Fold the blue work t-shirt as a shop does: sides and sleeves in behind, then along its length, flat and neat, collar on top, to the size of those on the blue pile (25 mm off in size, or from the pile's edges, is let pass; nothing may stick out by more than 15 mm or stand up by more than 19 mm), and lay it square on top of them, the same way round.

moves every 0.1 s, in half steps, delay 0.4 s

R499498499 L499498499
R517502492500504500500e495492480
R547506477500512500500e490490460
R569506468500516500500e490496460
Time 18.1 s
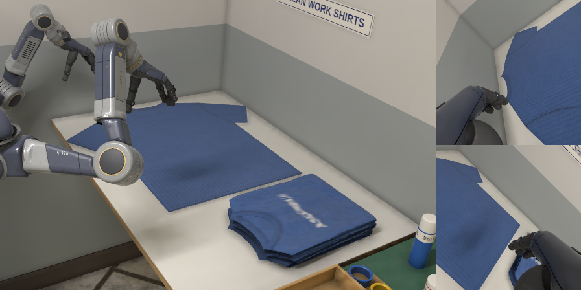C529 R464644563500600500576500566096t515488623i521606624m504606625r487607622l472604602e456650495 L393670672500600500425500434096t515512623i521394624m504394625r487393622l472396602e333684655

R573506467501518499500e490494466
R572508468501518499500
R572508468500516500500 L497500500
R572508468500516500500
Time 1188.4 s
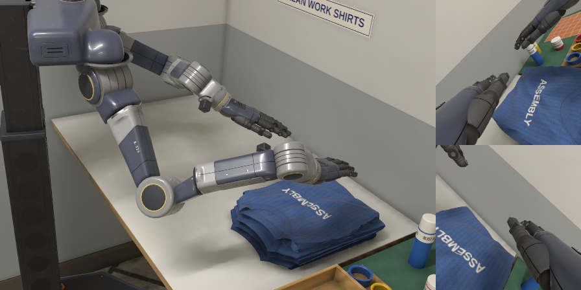C529 R574676517521595522564470571029t556604574i527643597m504653602r483644598l461623585e480668492 L534670562524597498403524506030t555396575i527355595m505347602r482355598l460377585e477649638

R474476486499492501500
R475480485499494501500
R476480487499494501500
R478482488499494501500
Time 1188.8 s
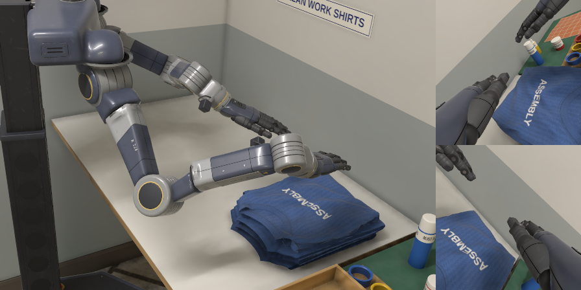C529 R568670513518596522560472575029t556604574i527643597m504653602r483644598l461623585e479664488 L534670562524597498403524506030t555396575i527355595m505347602r482355598l460377585e477649638

R479484489499494501500
R483488491
R490494495500498500500
hold
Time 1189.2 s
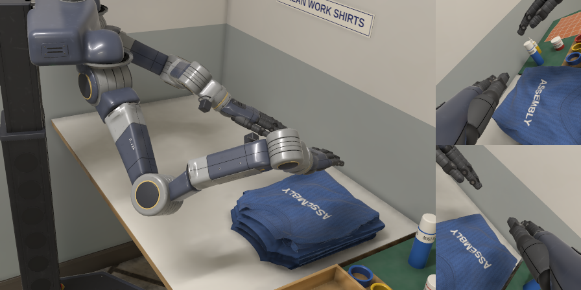C529 R563666509516596522556473578029t556604574i527643597m504653602r483644598l461623585e478662486 L534670562524597498403524506030t555396575i527355595m505347602r482355598l460377585e477649638

hold
R501504504500502500500 L504502507
R505510506500504500500 L510506513500502497500
R507516507501504499500 L514508517500504497500
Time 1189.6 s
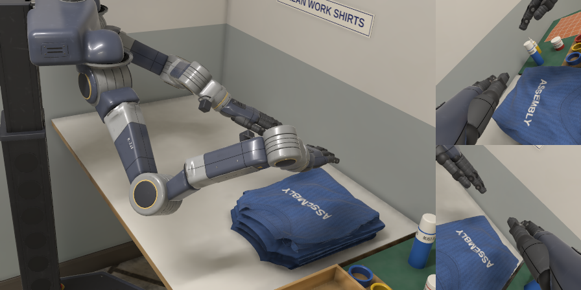C529 R560663507515597522554474580029t556604574i527643597m504653602r483644598l461623585e478661484 L534670562524597498403524506030t555396575i527355595m505347602r482355598l460377585e477649638

R507518507501504499500 L515510519499504499500
R507520507501506499500 L518512519499504499500
R508520509500508497500 L519512520499506499500
R508522509501508499500 L518514522500506497500
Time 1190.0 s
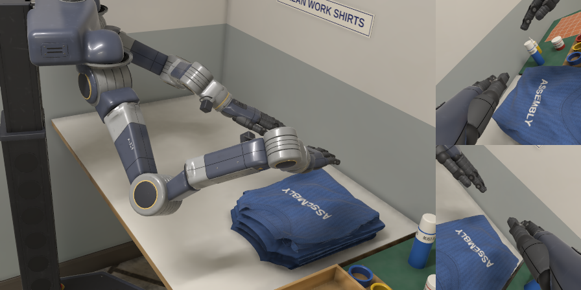C529 R561665508515597522555474579029t556604574i527643597m504653602r483644598l461623585e478662485 L535670563524597498403525507030t555396575i527355595m505347602r482355598l460377585e477650639

R511522509501506499500 L518516522500504497500
R511524509501506499500 L519516520499506499500
R510526510501508499500 L521516522499506499500
R511528512500510497500 L520518525500506497500
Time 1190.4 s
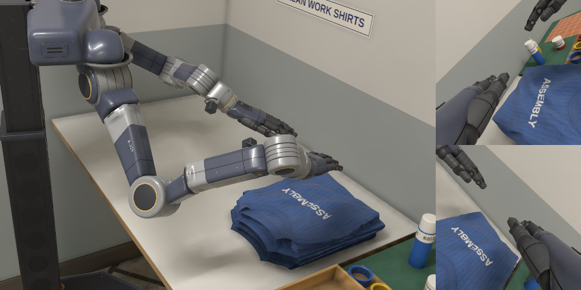C529 R563669509517596522558472577029t556604574i527643597m504653602r483644598l461623585e477665487 L539673567525597497404525511030t555396575i527355595m505347602r482355598l460377585e475652644

R511528512500508497500e493512510 L520522525500506497500e494504522
R512528510501508499500e494510508 L521522522499506499500
R512530510501510499500 L521522522500506497500
R511532512501510499500 L521526522500506497500
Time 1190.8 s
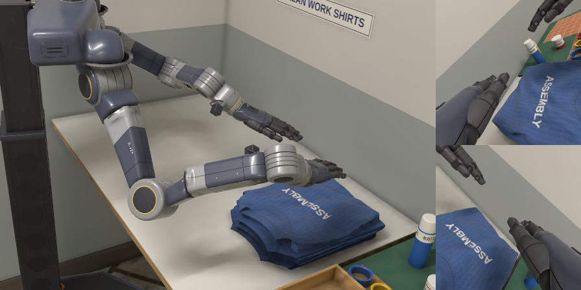C529 R566675511518596522562471573029t556604574i527643597m504653602r483644598l461623585e476668490 L544677571526596495405527515030t555396575i527355595m505347602r482355598l460377585e473654648

R511532512500508497500 L521526522497508497500
R511530512502508496500 L519526523497508497500
R512532513503510497500 L519526523500506497500
R511532512501510499500 L519528520500506497500
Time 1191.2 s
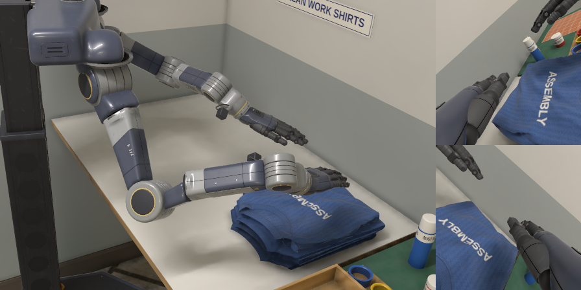C529 R570682513521595522567470568029t556604574i527643597m504653602r483644598l461623585e474671492 L549682576527596494406528519030t555396575i527355595m505347602r482355598l460377585e472655652

R511532512500510497500 L518528519500508497500
R511532512500510497500 L518528519499508499500
R511532514501510499500 L518528519497506497500
R511532514501508499500 L515530519499506496500
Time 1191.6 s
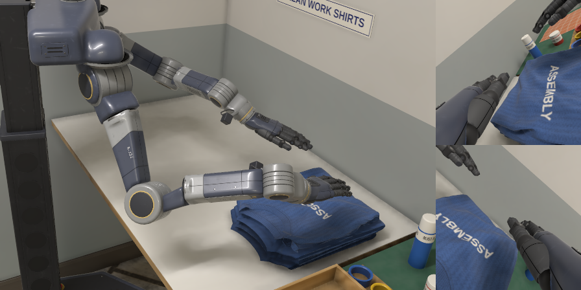C529 R573689516524595522571468563029t556604574i527643597m504653602r483644598l461623585e473675496 L554688581529595492408530524030t555396575i527355595m505347602r482355598l460377585e469657655

R511530514500508497500 L514530517500508497500
R511530514500508497500 L517530515499508499500e503494503
R511530514501508499500 L515530513499506499500e504494502
R511530514501506499500 L515530513500504497500e503498497
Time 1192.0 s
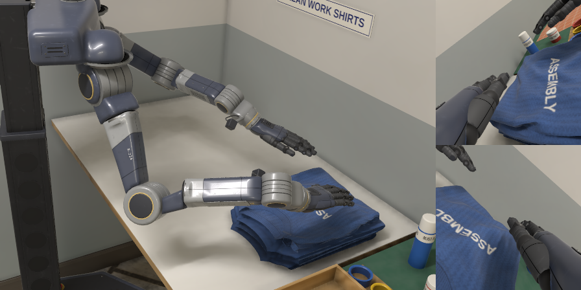C529 R576697518526594520575467557029t556604574i527643597m504653602r483644598l461623585e471678500 L559695584530595490410531529030t555396575i527355595m505347602r482355598l460377585e468659657

R510530513500506497500 L515532510500504497500
R507528510500506497500 L513532507499506499500
R504528507501506499500 L507530507499506499500
R500526506 L504530507
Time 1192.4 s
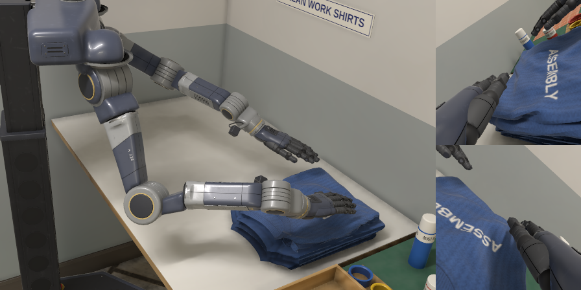C529 R579704521528594520578466553029t556604574i527643597m504653602r483644598l461623585e471680503 L563702588530595488412533534030t555396575i527355595m505347602r482355598l460377585e467659658

R498526504 L500530503499502499500
R499524501499500499500 L499528501
R499524501e500498497 L497526503
R497524500 L496526504
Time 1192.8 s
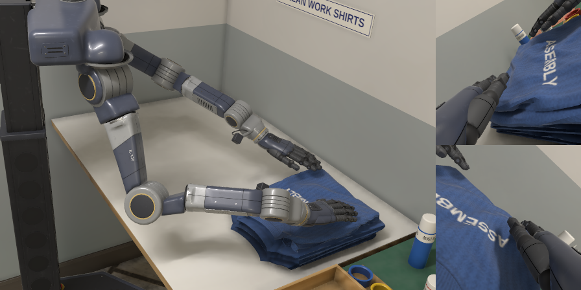C529 R581711523530593519580464549029t556604574i527643597m504653602r483644598l461623585e470682506 L566709589531594487414534537030t555396575i527355595m505347602r482355598l460377585e468659657

R497522500 L496524501
R497520503i500500501 L496520501
R497518503r499500500 L496518501
R497514503m500499502 L497512503m500500501
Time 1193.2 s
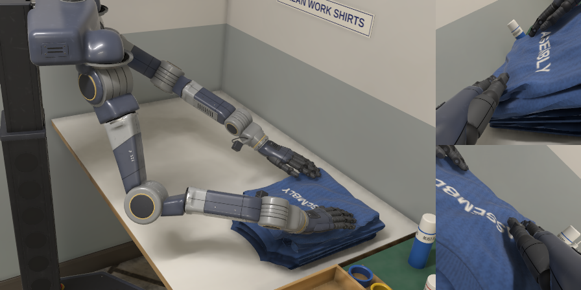C529 R581717523531593519580464549029t556604574i527643596m504653602r483644598l461623585e470682507 L567716590531594486414534538030t555396575i527355595m505347602r482355598l460377585e468660655

Ri500497504m500498503
R500508503i500496504m500497504 Li500501501m500502503
Rm500496505 L497506503m499503503
R500508503i500496505 Lm499503504
